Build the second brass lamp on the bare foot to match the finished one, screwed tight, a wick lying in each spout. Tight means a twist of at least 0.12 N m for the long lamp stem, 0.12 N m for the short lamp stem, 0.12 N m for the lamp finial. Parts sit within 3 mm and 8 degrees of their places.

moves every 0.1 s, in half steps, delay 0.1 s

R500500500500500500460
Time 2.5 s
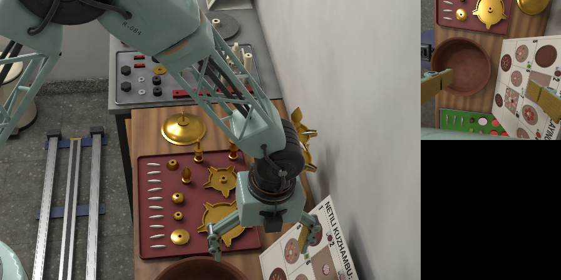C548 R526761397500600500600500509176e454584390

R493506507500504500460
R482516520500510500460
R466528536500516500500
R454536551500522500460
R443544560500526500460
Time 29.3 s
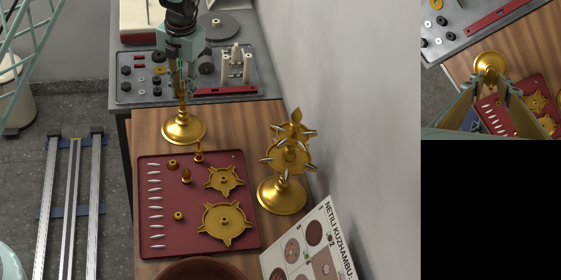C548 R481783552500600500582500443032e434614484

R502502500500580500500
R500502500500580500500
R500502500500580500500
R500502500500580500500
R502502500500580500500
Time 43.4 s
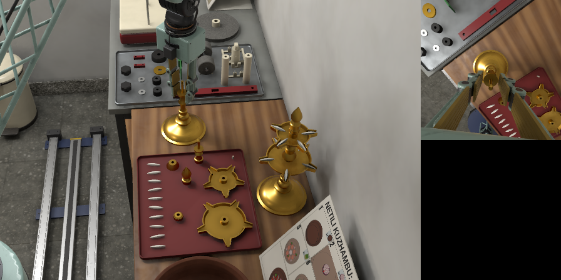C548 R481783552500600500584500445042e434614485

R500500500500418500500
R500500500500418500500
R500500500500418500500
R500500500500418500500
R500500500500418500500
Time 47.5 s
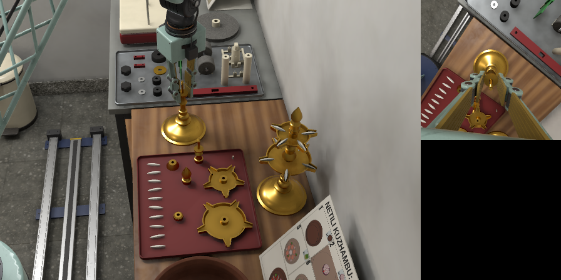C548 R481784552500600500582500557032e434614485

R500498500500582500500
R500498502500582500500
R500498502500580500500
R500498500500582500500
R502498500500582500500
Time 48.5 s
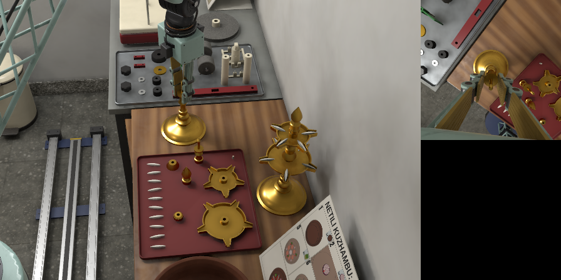C548 R481784552500600500554500416032e434614485

R502498500500582500500
R502498500500582500500
R502498500500580500500
R502498500500582500500
R502498500500582500500
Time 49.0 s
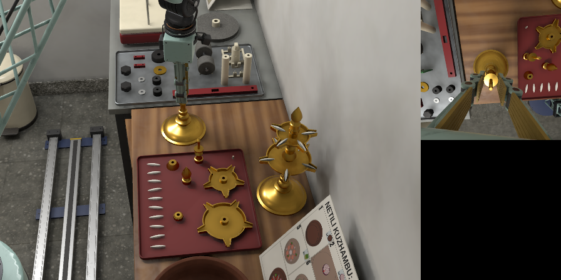C548 R481784552500600500480500402032e434614485

R502498500500582500500
R502498500500582500500
R502498500500582500500
R502498500500582500500
R502498500500580500500
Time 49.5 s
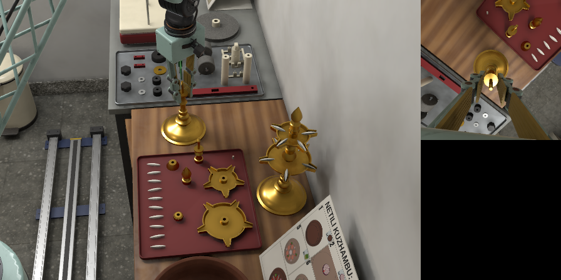C548 R481784552500600500417500444032e434614485

R502498498500580500500
R502498498500582500500
R500498498500582500500
R500498500500576500500
R500498500500548500500
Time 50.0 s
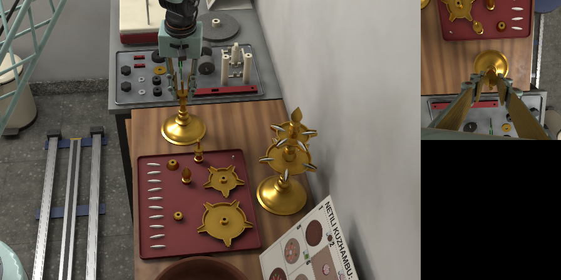C548 R481784552500600500401500516032e434614485

hold
R500498498500502500500
hold
hold
R500498500500500500510
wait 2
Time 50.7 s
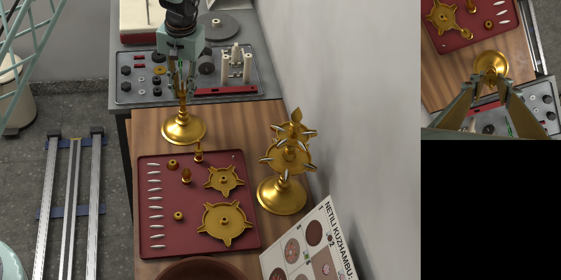C548 R481784552500600500407500537032e434614485

hold
R500500500500494500500
R500500500500466500500
R500500498500436500500
R500500500500420500500
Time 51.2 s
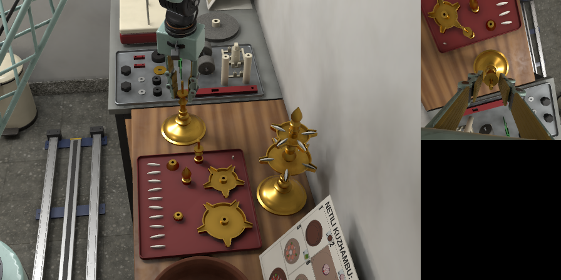C548 R481783552500600500404500528042e434614485

R500500500500418500500
R500500500500418500500
R500500500500418500500
R500500500500420500500
R500500500500420500500
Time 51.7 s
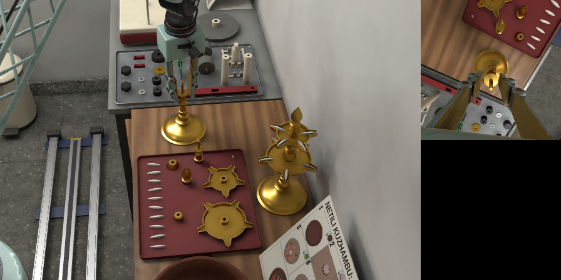C548 R481783552500600500411500454042e434614485

R500500500500418500500
R500500500500418500500
R500500500500420500500
R500500500500420500500
R500500500498420500500
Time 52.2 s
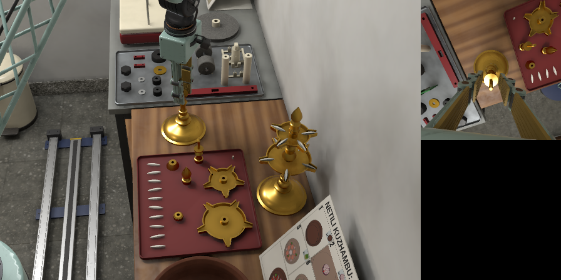C548 R481783552500600500468500405042e434614485

R500500500498420500500
R500500500500418500500
R500500500500418500500
R500500500500420500500
R500500500500420500500
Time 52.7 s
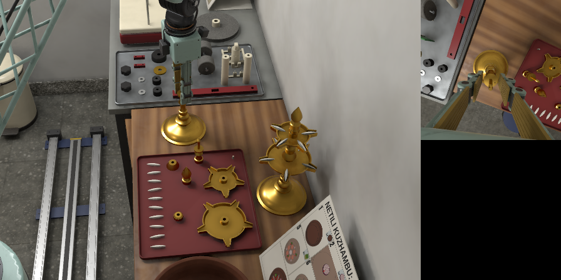C548 R481783552500600500542500409042e434614485

R500500500500420500500
R500500500500418500500
R500500500500418500500
R500500500500426500500
R500500500500454500500
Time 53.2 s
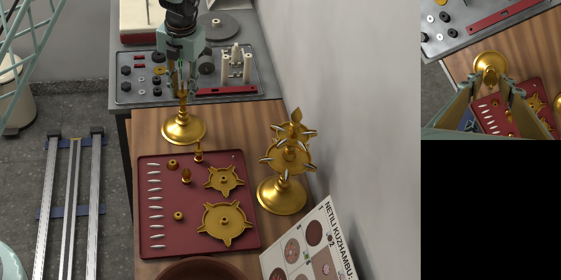C548 R481783552500600500593500463042e434614485

hold
R500500500500498500500
R500500500500500500485
hold
hold
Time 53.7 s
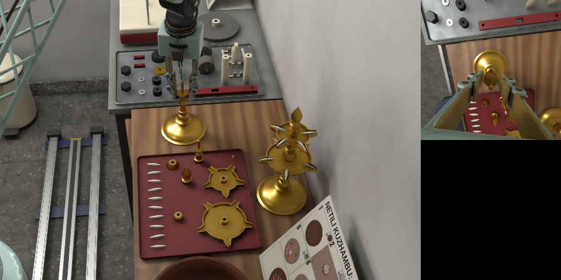C548 R481783552500600500599500484041e434614485

hold
hold
hold
R500502500500506500500
R500502500500534500500
R500502500500564500500
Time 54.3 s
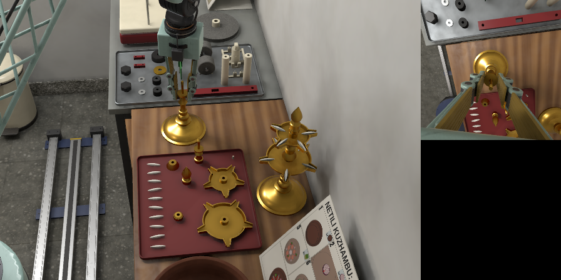C548 R481783552500600500598500482032e434614485

R500502500500580500500
R500502500500582500500
R500502500500580500500
R500502500500580500500
R500502500500580500500
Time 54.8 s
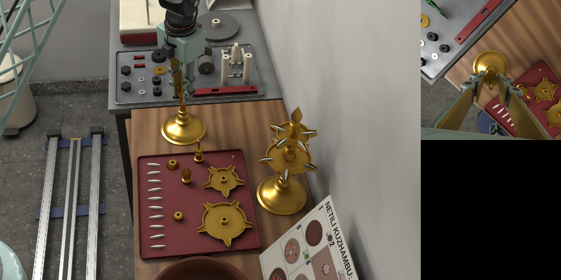C548 R481783552500600500564500423032e434614485

R500502500500582500500
R500502500500582500500
R500502500500580500500
R500502500500580500500
R500502500500582500500
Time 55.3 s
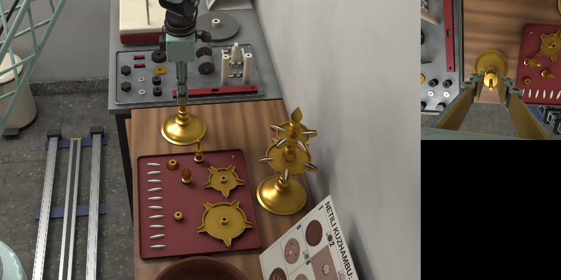C548 R481783552500600500494500400032e434614485

R500502500500582500500
R500502500500580500500
R500502500500580500500
R500502500500580500500
R500502500500580500500
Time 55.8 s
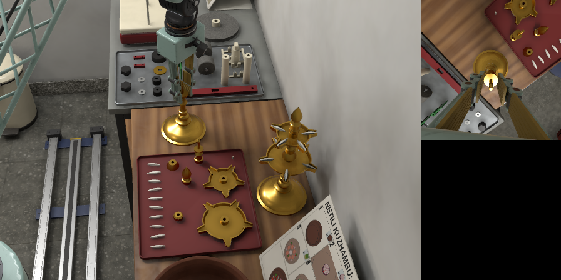C548 R481783552500600500427500432032e434614485

R500502500500582500500
R500502500500582500500
R500500500500580500500
R500500500500582500500
R500500500500578500500
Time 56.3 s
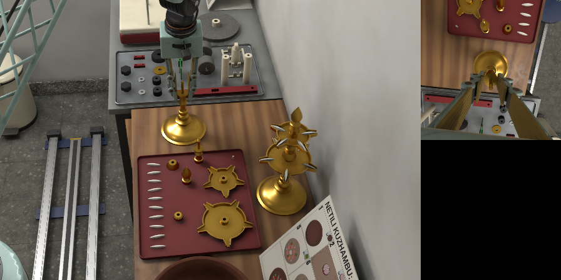C548 R481784552500600499400500493032e434614485

R502502500500548498500
R502500502502518498500
hold
R502500500
R502500500500502500513
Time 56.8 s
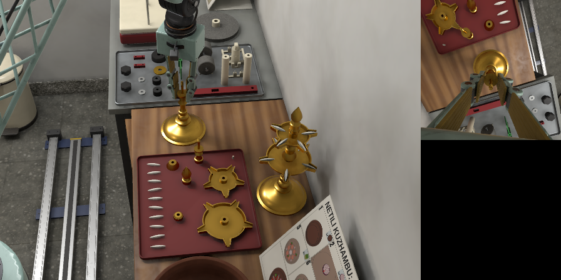C548 R481784552500600500407500536032e434614485

hold
hold
hold
hold
hold
R500480500
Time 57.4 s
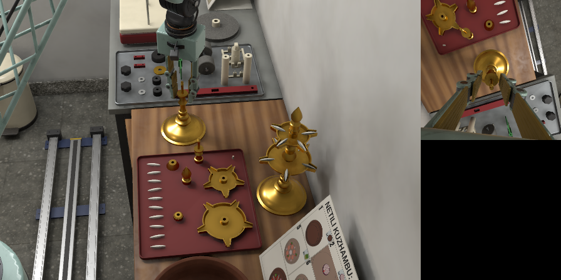C548 R481784552500600500407500537045e434614485

R500456500
R498430500
R498420498
R493430489
R489450477
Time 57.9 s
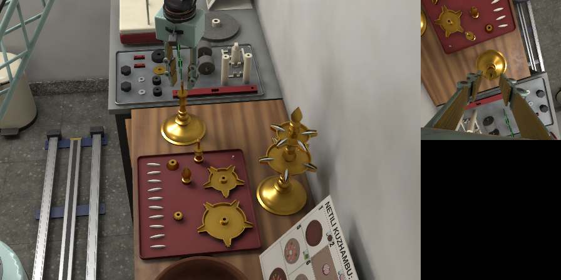C548 R481769552501600501407500537045e431607480

R479482457
R475506439
R487524424
R502534412
R519540404
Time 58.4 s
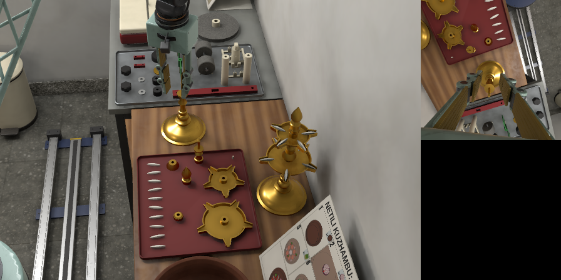C548 R477768537501600501407500537045e427598471

R529540405498500502492
R537540408
R541542408
R542540410
R542540410
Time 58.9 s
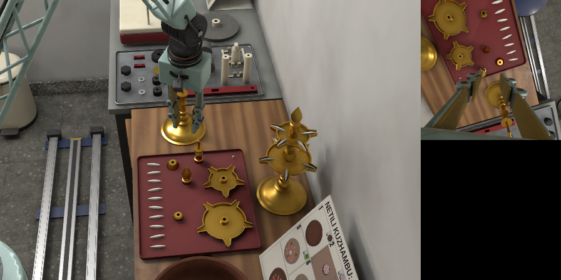C548 R485779512499600501407499536045e437598462

R542540410
R544542410
R544542410
R542542410
R542540410
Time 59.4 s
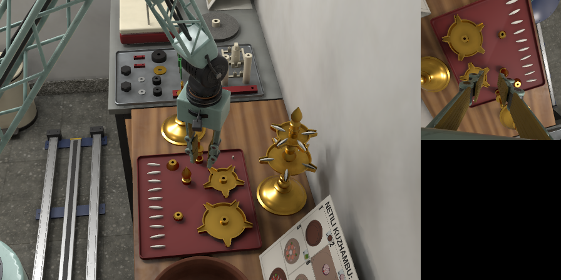C548 R496789490499600501407499536037e451602453

R542542412
R542546412
R542548416
R536550430
R528550445
